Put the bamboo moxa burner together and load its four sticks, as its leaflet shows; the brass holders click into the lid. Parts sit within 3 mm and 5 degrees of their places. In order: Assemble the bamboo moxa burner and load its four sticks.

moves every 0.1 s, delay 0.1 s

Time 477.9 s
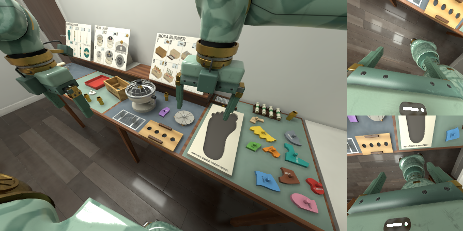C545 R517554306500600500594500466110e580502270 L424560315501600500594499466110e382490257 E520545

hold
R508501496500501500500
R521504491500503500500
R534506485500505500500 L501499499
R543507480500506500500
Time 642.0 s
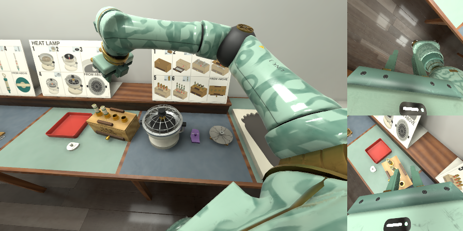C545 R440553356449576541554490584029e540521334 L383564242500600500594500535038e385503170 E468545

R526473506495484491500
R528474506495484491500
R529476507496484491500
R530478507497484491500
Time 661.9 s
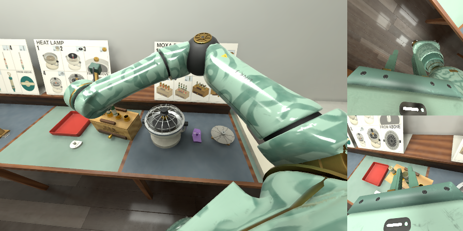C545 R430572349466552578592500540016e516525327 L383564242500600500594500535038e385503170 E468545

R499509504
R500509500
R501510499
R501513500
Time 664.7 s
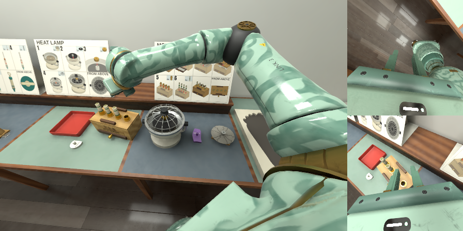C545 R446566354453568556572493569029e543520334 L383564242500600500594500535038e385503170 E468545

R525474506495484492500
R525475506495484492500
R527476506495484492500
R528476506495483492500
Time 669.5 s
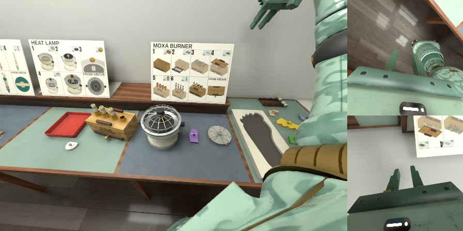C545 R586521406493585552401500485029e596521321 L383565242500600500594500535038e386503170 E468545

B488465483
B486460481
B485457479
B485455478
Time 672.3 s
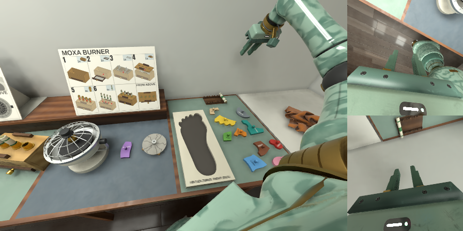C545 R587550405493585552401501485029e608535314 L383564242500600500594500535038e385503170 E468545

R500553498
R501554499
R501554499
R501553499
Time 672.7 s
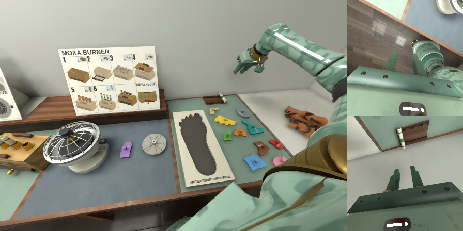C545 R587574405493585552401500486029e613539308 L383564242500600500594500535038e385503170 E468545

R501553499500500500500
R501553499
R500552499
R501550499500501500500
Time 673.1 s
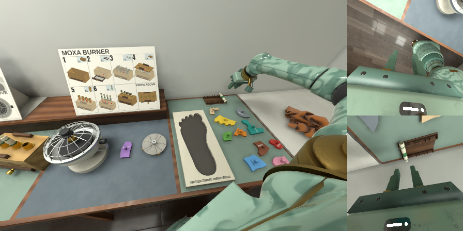C545 R587597405493585552401500486029e613541308 L383564242500600500594500535038e385503170 E468545

R501539500
R501528499
R500514499
R500504499
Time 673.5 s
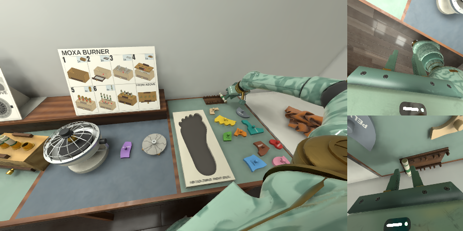C545 R587615404493585552401500487029e611545310 L383564242500600500594500535038e385503170 E468545

hold
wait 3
R501499500
R501499501
hold
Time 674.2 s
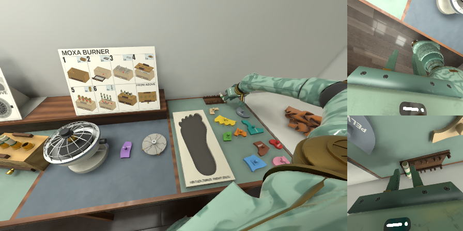C545 R587616404493585552401500487029e611545310 L383564242500600500594500535038e385503170 E468545

hold
hold
R499510500500499500500
R497520501
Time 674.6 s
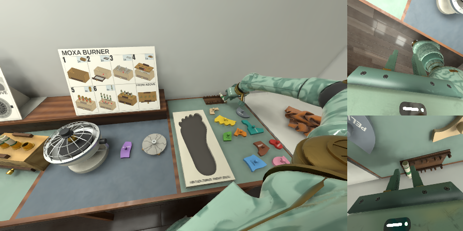C545 R587617405493585552401500487029e611545311 L383564242500600500594500535038e385503170 E468545

R497520501500499500500
R500514500
R500507499
hold
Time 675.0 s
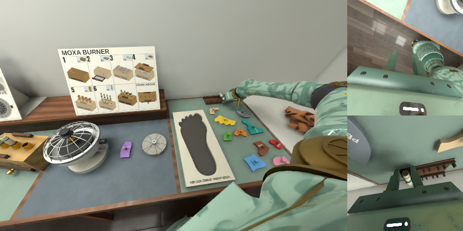C545 R587625405493585552401500486029e608547313 L383564242500600500594500535038e385503170 E468545

hold
R500500500500500500471
hold
hold
hold
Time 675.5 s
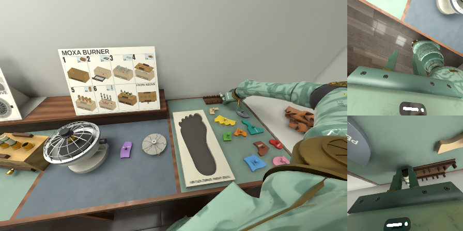C545 R587625405493585552401500486016e608548313 L383564242500600500594500535038e385503170 E468545

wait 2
R500488498499501500500
R497477496498502501500
R490476490496507502500
R484481483493512503500
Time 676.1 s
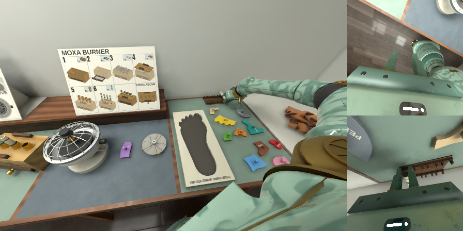C545 R586620404493586551401499487016e610546312 L383564242500600500594500535038e385503170 E468545

R480482480492515503500
R479482478491516503500
R479481478490516503500
R478481478490516504500
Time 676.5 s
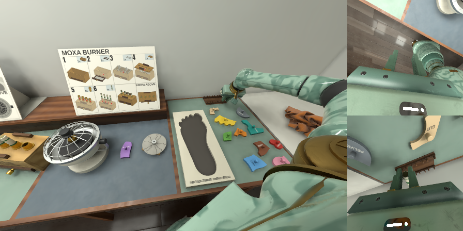C545 R578612396499591542401495509016e611544310 L383564242500600500594500535038e385503170 E468545

R478482478491516504500
R478482478491515503500
R477482477490515504500
R476482478491516504500
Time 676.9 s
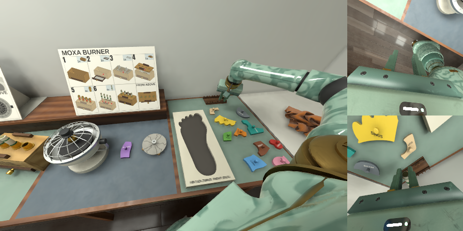C545 R569604386503596529406492533016e610543312 L383564242500600500594501535038e385503170 E468545

R475482479491516504500
R475482480491515505500
R473482480491516506500
R472483480492516507500
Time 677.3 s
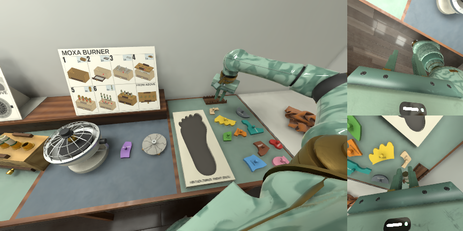C545 R558596377502599517417492555016e607542315 L383564242500600500594501535038e385503170 E468545

R471483482493516507500e493493507
R470484483494516507500
R469484484495516508500
R468485485495516508500
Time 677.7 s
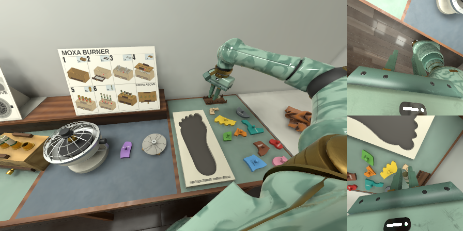C545 R546588369495600507434491575016e604540318 L383564242500600500594500535038e385503170 E468545

R467485486496515508500
R467486487497515509500
R466485489497516510500
R466486490498516510500
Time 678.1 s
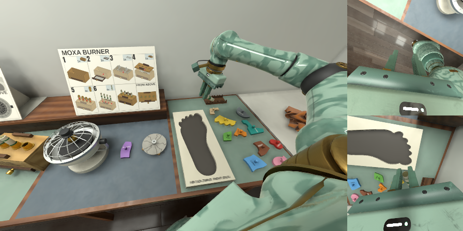C545 R532582363484599504456489589016e600538321 L383564242500600500594500535038e385503170 E468545

R466487491499515509500
R465488492500515510500
R465488493500515510500
R466488493500515510500
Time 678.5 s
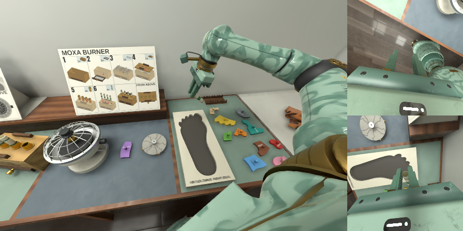C545 R516576359471595508480486597016e596537323 L383564242500600500594500535038e385503170 E468545

R466488494501515510500
R465488494501515510500
R466488494501515510500
R467488495501515510500
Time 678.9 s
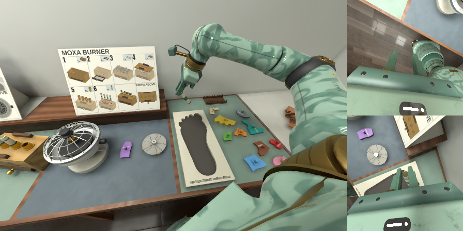C545 R500571357460590517506484599016e590536327 L383564242500600500594500535038e385503170 E468545

R466488495501515511500e482493508
R466488494501515511500
R466487494501516510500
R467488495501516510500
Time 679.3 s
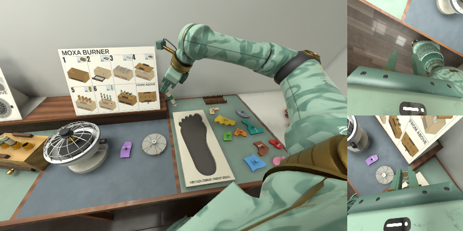C545 R485566354452583528531486594016e583534331 L383565242500600500594501535038e385503170 E468545

R467488495501515510500
R467488494502515510500
R468487493502515510500
R468486493503515509500
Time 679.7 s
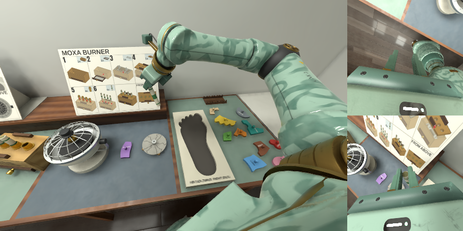C545 R470561352449575541554491584016e570531335 L383565242499600500594501535038e385503170 E468545

R468485493504516509500
R469486493504516509500
R470485493504516508500
R471485491505516507500
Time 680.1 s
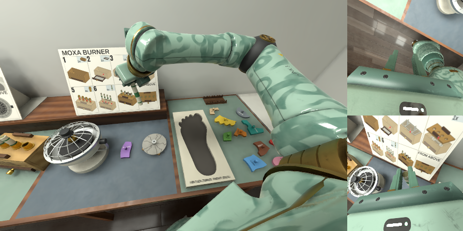C545 R456555349451566557573496568016e553526336 L383565242499600500594501535038e385503170 E468545

R472484491506516507500
R474484491507515506500
R480487492505512504500
R486491494504508503500
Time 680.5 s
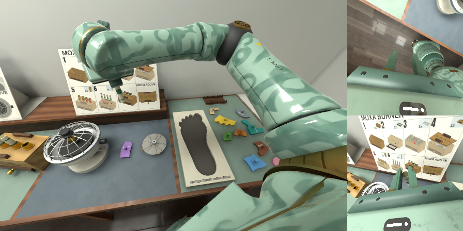C545 R444549345460556573588499548016e533519332 L383565242499600500594501535038e385503170 E468545

R494496497502504502500
R499498499
hold
hold
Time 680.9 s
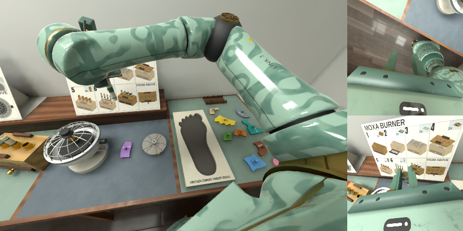C545 R440546344465552578591500541016e526516329 L383565242500600500594500535038e385503170 E468545

hold
B502506503
B505517508
B508529513
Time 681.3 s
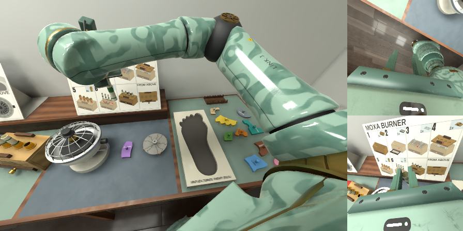C545 R439546344464552577591501541016e526517329 L383564242499600500594501535038e385503171 E468545

B512540517
B514549521
B515555524
B516559526
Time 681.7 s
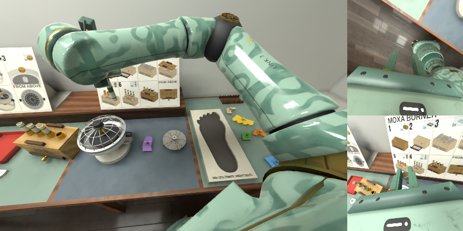C545 R440546344465553577591500541016e526517329 L383565242500600500594501535038e385503170 E468545

B517560527
B516557525
B515553523
B513546520
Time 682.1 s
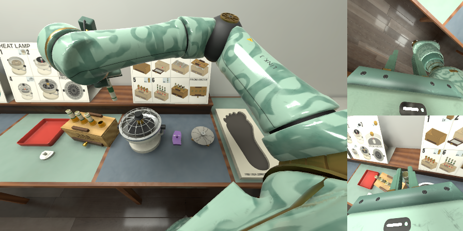C545 R440546344465553578591500541016e531516329 L383565242500600500594500535038e388503172 E468545

B510536516
B508526511
B504513506
hold
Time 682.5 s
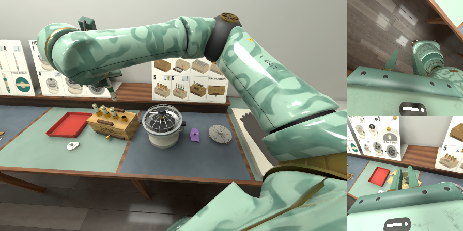C545 R440546344465552578591500541016e528516329 L383565242500600500594500535038e386503171 E468545

hold
hold
hold
hold
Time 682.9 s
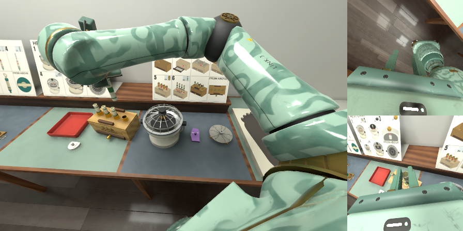C545 R440546344465552577591500541016e526517329 L383565242500600500594500535038e385503170 E468545

hold
hold
hold
R500502499
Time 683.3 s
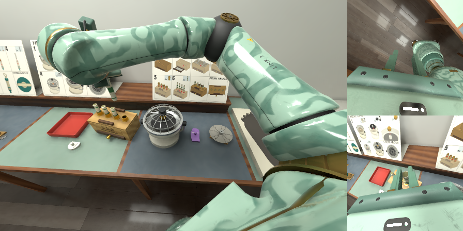C545 R440546344465552577591500541016e526517329 L383565242500600500594500535038e385503170 E468545

R501514499
R502528499
R503542500
R503548499
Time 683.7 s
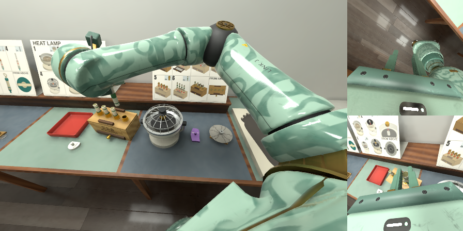C545 R440555344465552578591500541016e526520330 L383565242500600500594500535038e385503170 E468545

R502542499
R502530498
R502514499
R501503499
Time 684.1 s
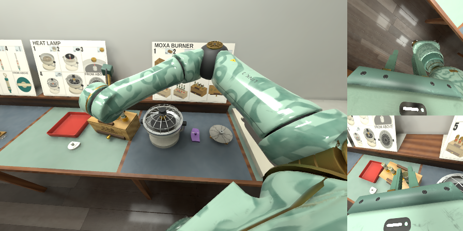C545 R441571343465552578591500541016e525530332 L383565242500600500594500535038e385503170 E468545

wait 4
R500499500
hold
hold
R496502509500500499500
R493505516
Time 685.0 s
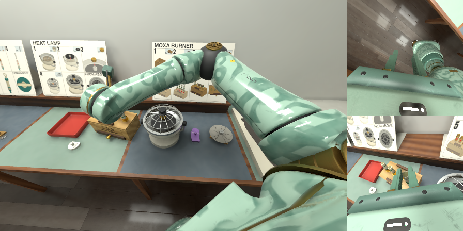C545 R441572344465552578591500541016e525530332 L383565242500600500594500535038e385503170 E468545

R495508512
R498510504
R500510500
R500511499e499503500
